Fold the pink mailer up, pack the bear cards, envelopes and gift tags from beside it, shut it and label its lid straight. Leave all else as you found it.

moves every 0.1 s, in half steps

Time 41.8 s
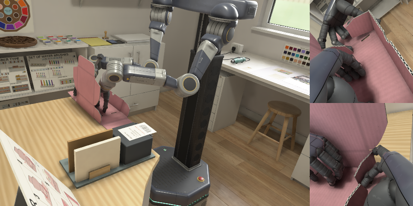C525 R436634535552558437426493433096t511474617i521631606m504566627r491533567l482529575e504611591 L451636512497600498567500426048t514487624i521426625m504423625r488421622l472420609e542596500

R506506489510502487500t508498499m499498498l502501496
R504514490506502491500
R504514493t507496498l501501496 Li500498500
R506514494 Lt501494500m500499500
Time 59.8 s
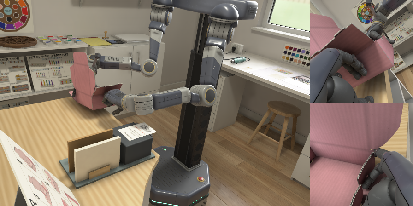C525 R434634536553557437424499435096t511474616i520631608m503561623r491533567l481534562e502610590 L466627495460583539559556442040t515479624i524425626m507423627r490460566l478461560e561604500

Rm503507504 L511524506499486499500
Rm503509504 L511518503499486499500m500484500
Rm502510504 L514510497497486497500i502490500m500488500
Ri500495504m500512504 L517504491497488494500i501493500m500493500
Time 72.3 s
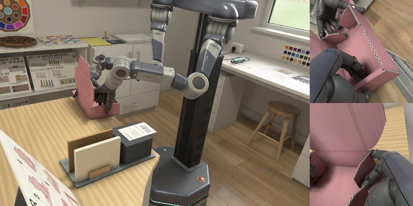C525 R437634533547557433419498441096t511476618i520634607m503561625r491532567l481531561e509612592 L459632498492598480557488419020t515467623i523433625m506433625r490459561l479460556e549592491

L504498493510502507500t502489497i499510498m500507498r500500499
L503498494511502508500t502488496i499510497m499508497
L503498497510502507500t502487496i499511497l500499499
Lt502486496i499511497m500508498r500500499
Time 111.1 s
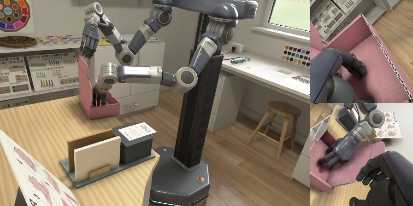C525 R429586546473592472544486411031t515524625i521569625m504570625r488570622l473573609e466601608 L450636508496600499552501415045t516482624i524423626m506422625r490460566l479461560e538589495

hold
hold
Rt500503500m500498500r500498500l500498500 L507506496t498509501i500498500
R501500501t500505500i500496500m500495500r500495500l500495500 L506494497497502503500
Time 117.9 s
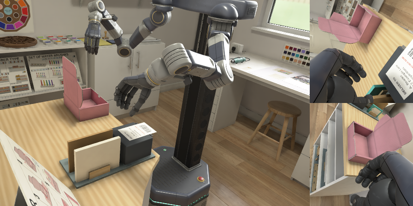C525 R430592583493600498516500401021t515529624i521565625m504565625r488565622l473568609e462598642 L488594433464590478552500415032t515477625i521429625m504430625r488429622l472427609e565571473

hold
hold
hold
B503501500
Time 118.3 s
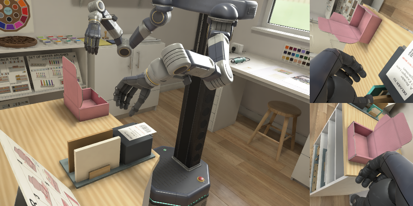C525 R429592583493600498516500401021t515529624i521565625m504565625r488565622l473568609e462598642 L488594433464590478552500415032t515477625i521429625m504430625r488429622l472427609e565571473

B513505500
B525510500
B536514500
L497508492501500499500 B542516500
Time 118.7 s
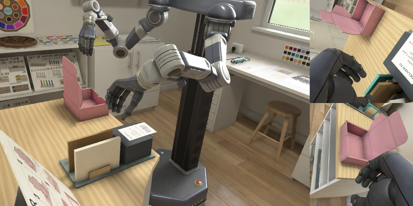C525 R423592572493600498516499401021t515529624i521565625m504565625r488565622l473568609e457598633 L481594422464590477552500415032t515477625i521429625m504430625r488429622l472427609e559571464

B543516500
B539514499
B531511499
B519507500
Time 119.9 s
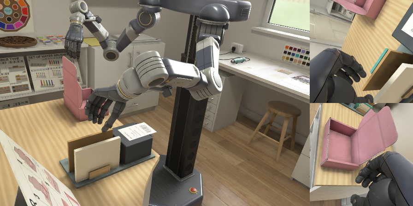C525 R414592557493600499516500401021t515529624i521565625m504565625r488565622l473568609e447598616 L472594407464591478552500415032t515477625i521429625m504430625r488429622l472427609e549571447

hold
hold
L500520500
L499540499
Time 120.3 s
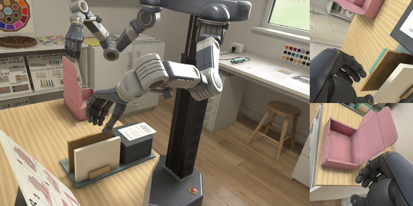C525 R414592557493600498516500401021t515529624i521565625m504565625r488565622l473568609e447598616 L472597407464591478552500415032t515477625i521429625m504430625r488429622l472427609e549572447

L499546499
L500544500
L501544501
L501546499
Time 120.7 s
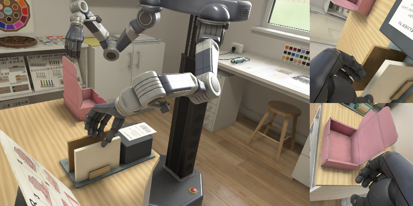C525 R414592557493600498516500401021t515529624i521565625m504565625r488565622l473568609e447598616 L472608406464591478552500415032t515477625i521429625m504430625r488429622l472427609e549576449

L501546499
L501542501
L501526504
hold
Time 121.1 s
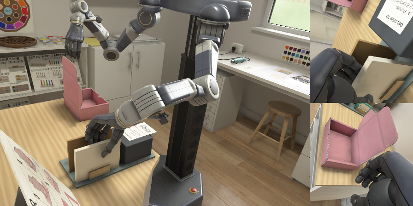C525 R414592557493600499516500401021t515529624i521565625m504565625r488565622l473568609e447598616 L472615406464591478552500415031t515477625i521429625m504431625r488429622l472427609e549579450

Lm500498500
hold
Lt500495500i500503500m500503500r500504500l500504500
Lt500494499i500504500m500504500r500505500l500505500
Lt500494499i500504500m500504500r500505500l500505500
Lt500495500i500504500m500504500r500505500l500505500
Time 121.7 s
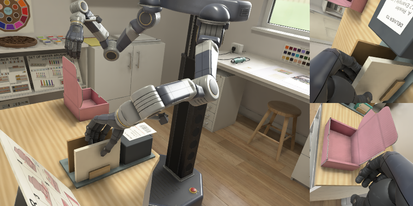C525 R414592557493600498516500401021t515529624i521565625m504565625r488565622l473568609e447598616 L472615406464591478552500415022t515471624i521433625m504436625r488434622l472432609e548579450

Li500504500m500504500r500505500l500505500
Lt500497500i500504500m500504500r500505500l500505500
Lt500496500i500504500m500504500r500505500l501505500
Lt500496500i500504500m500504500r500505500l501505500
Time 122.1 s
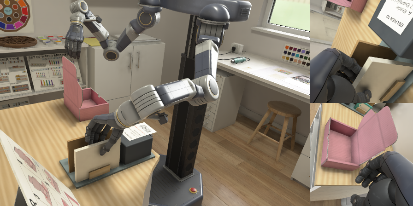C525 R414592557493600498516500401021t515529624i521565625m504565625r488565622l473568609e447598616 L472615406464591478552500415013t515467624i521438625m504441625r488440622l472438609e548579450

Lt500496500i500505500m500504500r500505500l500505500
Lt500501500i500505500m500499500r500505500l500505500
Lt500498499i500501500m500501500
Lt501489497i500503499m500502499
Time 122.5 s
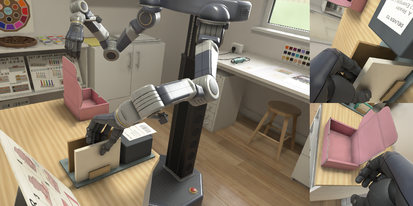C525 R414592557493600498516500401021t515529624i521565625m504565625r488565622l473568609e447598616 L472615406464591478552500415010t515467625i521442626m504442625r487446622l472445609e548579450

Lt502480493i500506497m500505498r500502499
Lt502477492i500510496m501505498r500503499
Lr501504498
Li499511496m500506497r501505498
hold
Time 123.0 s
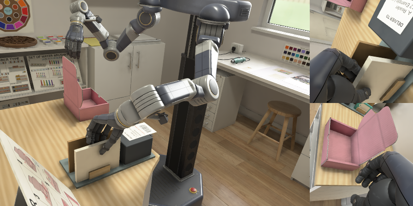C525 R414592557493600498516500401021t515529624i521565625m504565625r488565622l473568609e447598616 L472615406464591478552500415006t516464624i521442625m504443625r487445622l473445609e548579450

hold
L501468501m501506498
L501436501
L504424504
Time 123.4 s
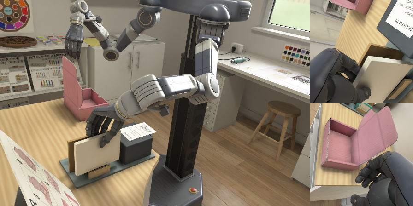C525 R414592557493600499516500401021t515529624i521565625m504565625r488565622l473568609e447598616 L472607406464591478552499415006t516464624i520441625m504444625r487446622l473445609e548577449

L509426508e508472486
L513428510
L516430510
L514432511
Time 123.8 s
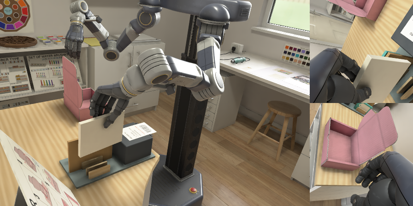C525 R414592557493600498516500401021t515529624i521565625m504565625r488565622l473568609e447598616 L474591408464591478552500415006t517464624i520441625m504444625r488447622l473445609e551572447

L514436511t499480492r500502499
L510460510
L504486504
L501498501
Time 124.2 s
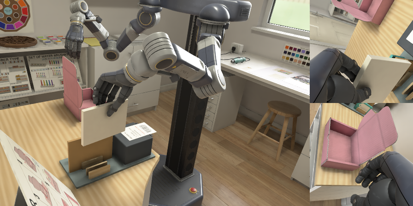C525 R414592557493600498516500401021t515529624i521565625m504565625r488565622l473568609e447598616 L476584409464591478552500415006t516464624i520441625m504444625r487447622l473445609e551569446

hold
L500500508500498500500
L497500542501488504500
L493500581500478508500
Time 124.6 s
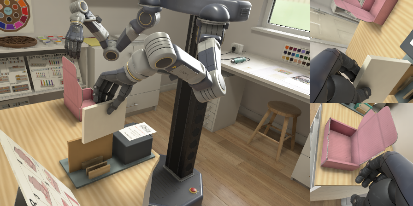C525 R414592557493600499516500401021t515529624i521565625m504565625r488565622l473568609e447598616 L475584415464590476557501418006t516464624i520441625m504444625r487447622l473445609e553573447

L492500602500474511500
L492500608501474510500e528574542
L491500609501472510500e524564544
L491500609501472510500
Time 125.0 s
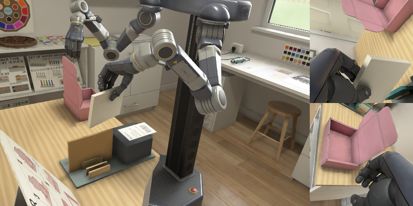C525 R414592557493600498516500401021t515529624i521565625m504565625r488565622l473568609e447598616 L473585438463587468574506432006t516464624i520441625m504444625r487447622l473445609e559590456

L491502609503472511500
L489502608501472513500t498480492r501503499
L489502608500474511500
L491500609501474510500
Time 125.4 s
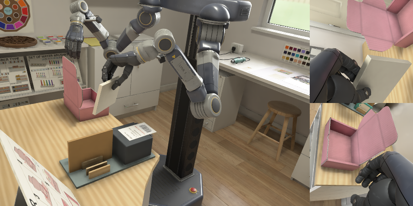C525 R414592557493600498516500401021t515529624i521565625m504565625r488565622l473568609e447598616 L470585462463584460585513450006t516464624i520441625m504444625r488447622l473445609e559602468

L491500609501472510500
L489502608501472510500
L484502605501470513500
L476504601501466513500
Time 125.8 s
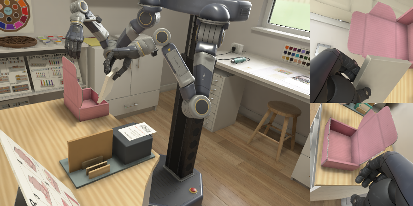C525 R414592557493600498516500401021t515529624i521565625m504565625r488565622l473568609e447598616 L466586485466582453593522470006t516464624i520441625m504444625r488447622l473445609e552608477

L458506585501462513500e424496520
L437508567501458516500e410484515
L424510554500456517500e403476522
L417510547500456517500e403470533
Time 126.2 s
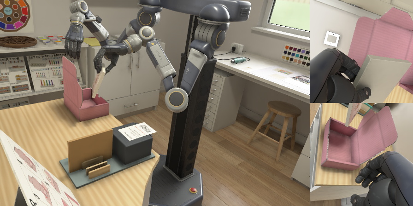C525 R413592557493600499516500401021t515529624i521565625m504565625r488565622l473568609e446598616 L452588500474579444595532501006t516464624i520441625m504444625r488447622l473445609e533605482

L417510544502456518500e405466541
L420512544500458520500
L435528546497462523500
L458552545493468527500
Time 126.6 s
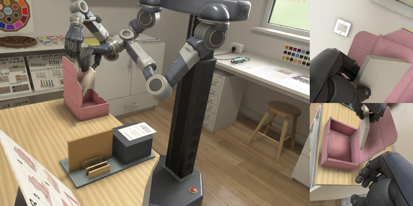C525 R413592557493600498516500401021t515529624i521565625m504565625r488565622l473568609e447598616 L435594510481575437584546529006t516464624i520441625m504444625r488447622l473445609e514598493

L492576540486480528500
L524588532483492528500t497481492
L526576517487500521500e537528505
L507554501493502510500
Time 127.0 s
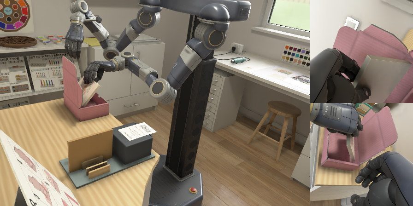C525 R414592557493600498516500401021t515529624i521565625m504565625r488565622l473568609e447598616 L437610515472564428572563528006t515464624i520441625m504444625r488447622l473445609e519604499

L494542492496500504500
L493542493496500504500
L494540494497500506500
L494538494497500506500
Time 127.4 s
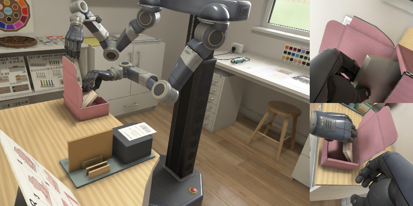C525 R413592557493600498516499401021t515529624i521565625m504565625r488565622l473568609e447598616 L435620513470560426570567526006t515464624i520441625m504444625r488447622l473445609e522606499

L497524494
L500508497
hold
L503498500
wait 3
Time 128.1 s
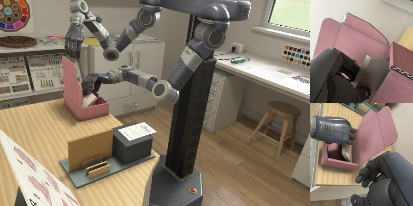C525 R413592557493600498516499401021t515529624i521565625m504565625r488565622l473568609e447598616 L435622513470560426569567526006t515464624i520441625m504444625r488447622l473445609e522606500

L504498499
hold
hold
L500496497503500497500t498484494i500510496
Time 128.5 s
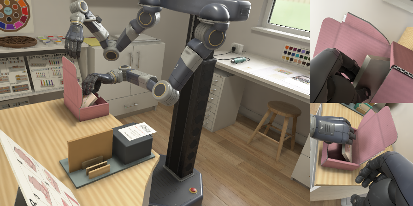C525 R413592557493600498516499401021t515529624i521565625m504565625r488565622l473568609e447598616 L435622513470560426570567526006t515464624i520441625m504444625r488447622l473445609e522606499

L497494497507500490500t499493498i500504499m500502499r500501499
L497496497513500484500t500501500i500499500m500499500r500499500
L497500497514500480500t500502500i500498500m500498500r500498500l500498500
L497504497517500477500t500502500i500497500m500497500r500496500l500496500
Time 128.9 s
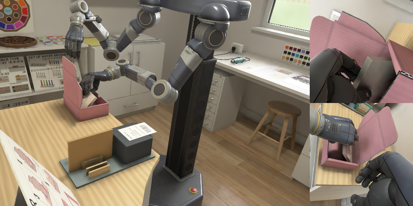C525 R414592557493600498516499401021t515529624i521565625m504565625r488565622l473568609e447598616 L434622512479570432578554532011t516467624i520439625m504442625r488445622l473444609e521605499

L497506497518500476500t500503500i500496500m500496500r500495500l500495500
L500508497520500474500t499510500i500490500m500489500r500487500l500489500
L503508500520500474500t499511499m500489500r500489500
L511504508517500477500i500495500r500491500l500491500
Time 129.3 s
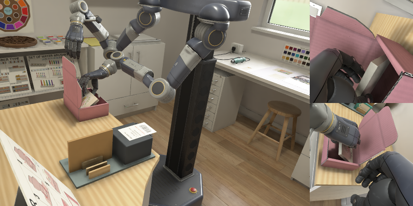C525 R413592557493600498516500401021t515529624i521565625m504565625r488565622l473568609e447598616 L434625513494582443586533539031t515477624i520430625m504431625r488433622l473433609e519604500

L520500517517500480500t500502500r500495500l500493500
L520496514513500484500
L517492508508500489500
L513488507504500493500t500499500
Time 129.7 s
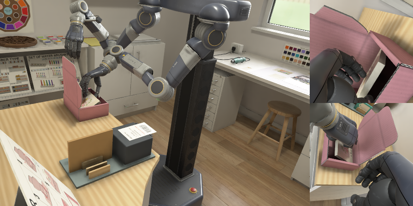C525 R413592557493600498516499401021t515529624i521565625m504565625r488565622l473568609e447598616 L438624516503587451589520541033t515478624i520429625m504429625r488429622l472427609e517603501

L511482506t500499500
L514468508e487490496
L518450510
L523426497501508499500
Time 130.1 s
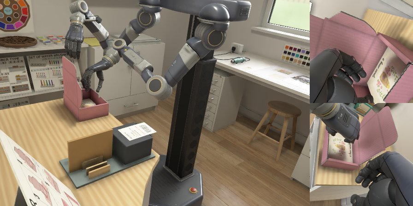C525 R413592557493600498516499401021t515529624i521565625m504565625r488565622l473568609e447598616 L441615518503587451590519540033t515477624i520429625m504429625r488429622l472427609e515601500

L530410481500520497500
L544420462500532494500
L555438447499544493500
L561448442499550493500e561516439
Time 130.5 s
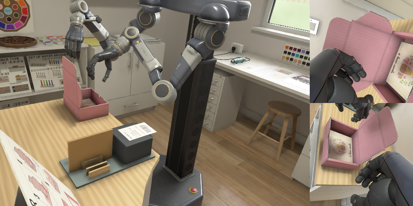C525 R413592557493600498516499401021t515529624i521565625m504565625r488565622l473568609e447598616 L450599508493587451598516513033t515477624i520429625m504429625r488429622l472427609e520602491

L563452442500550492500
L562454443499550490500
L558456439499550490500
L551464423500548492500
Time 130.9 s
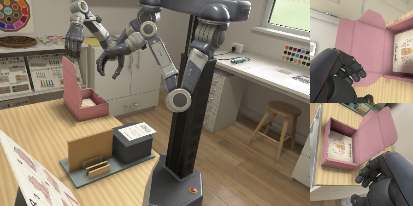C525 R413592557493600498516499401021t515529624i521565625m504565625r488565622l473568609e447598616 L463589495480588456596509475033t515477624i520429625m504429625r488429622l473427609e534605480

L541474408499546493500
L522490395499540493500
L507502388500532494500
L501510385501528496500
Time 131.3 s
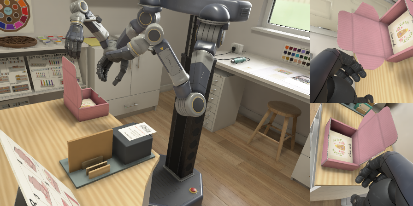C525 R414592557493600498516499401021t515529624i521565625m504565625r488565622l473568609e447598616 L466588471473589463586505449033t515477624i520429625m504429625r488429622l472427609e545604473

L499512387499528496500
L499510387499528496500
L501510385499528496500
L501510385499528496500
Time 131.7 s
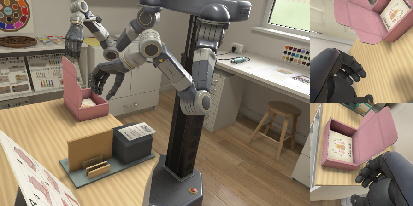C525 R414592557493600498516500401021t515529624i521565625m504565625r488565622l473568609e447598616 L465590446468589469572502431033t515477624i520429625m504429625r488429622l472427609e548598465

L499510387499528496500
L499512387499528496500
L498518391499528496500
L498542414500522497500
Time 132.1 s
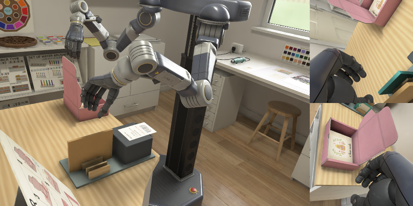C525 R414592557493600498516500401021t515529624i521565625m504565625r488565622l473568609e447598616 L465594422465591476556500417033t515477624i520429625m504429625r488429622l472427609e545584454

L500562441499514499500
L501546470
L504516493499502499500
hold
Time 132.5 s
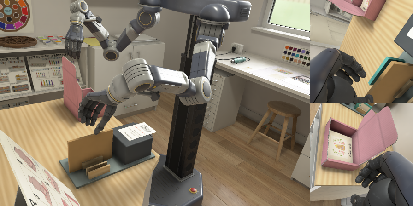C525 R414592557493600498516500401021t515529624i521565625m504565625r488565622l473568609e447598616 L465602416464591478552499414033t515477624i520429625m504429625r488429622l472427609e543581453

hold
hold
hold
L499500501
hold
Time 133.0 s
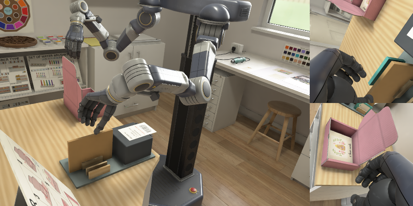C525 R414592557493600498516500401021t515529624i521565625m504565625r488565622l473568609e447598616 L464603416465591478552499415033t515477624i520429625m504429625r488429622l472427609e543581453

hold
hold
L501522501
L501546499
L501554499e506514508
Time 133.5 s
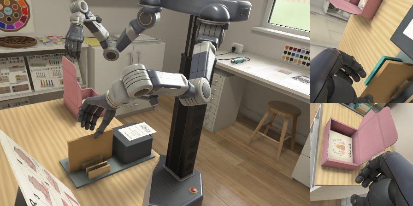C525 R414592557493600498516500401021t515529624i521565625m504565625r488565622l473568609e447598616 L464608416465591478552499415033t515477624i520429625m504429625r488429622l472427609e543583454

L500550500e506512506
L501530501
L503508503
hold
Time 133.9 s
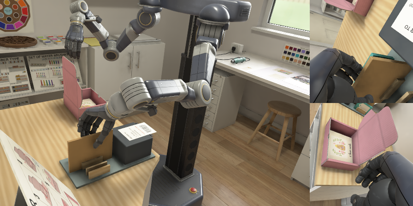C525 R414592557493600498516500401021t515529624i521565625m504565625r488565622l473568609e446598616 L464615415465591478552499415033t515477624i520429625m504429625r488429622l472427609e544585455

hold
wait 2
Lt500495500i501505500m500505500r500505500l500505500
hold
Lt500496500i500505500m500505500r500505500l500505500
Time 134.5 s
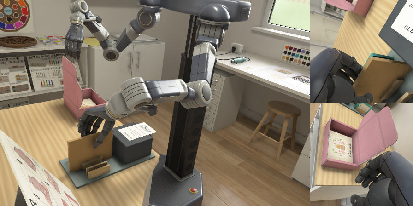C525 R414592557493600498516500401021t515529624i521565625m504565625r488565622l473568609e446598616 L464615415465591478552499415025t515473624i521433625m504433625r488433622l472431609e544585455

Lt500496500i500505500m500505500r500506500l500505500
Lt500496500i500505500m500505500r500505500l500505500
Lt500496500i500506500m500505500r500506500l500505500
Lt500496500i500506500m500505500r500506500l500505500
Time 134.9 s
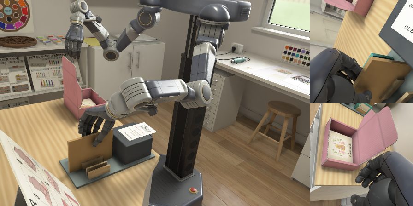C525 R414592557493600498516500401021t515529624i521565625m504565625r488565622l473568609e446598616 L464615415465591478552499415014t515469624i521439626m504439625r488439622l472437609e544585455

Lt500496500i500506500m500505500r500506500l500506500
Lt500496500i500506500m500505500r500506500l500506500
Lt500496500i500506500m500505500r500506500l500506500
Lt499500500i500501499m500505500
